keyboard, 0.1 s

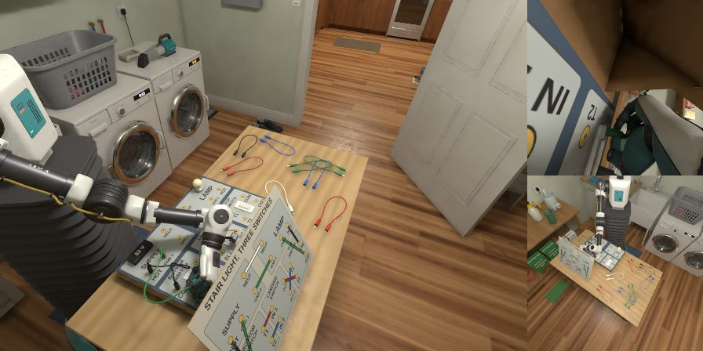R -177 777 359, -68 55 -49, 58 -1 -82, 0, tips 16 36 105, 18 58 108, 7 45 63, -10 43 56, -22 42 51. Base. Camera 830, 2 67 74, 100 -3 0

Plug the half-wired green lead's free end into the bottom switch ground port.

> x1
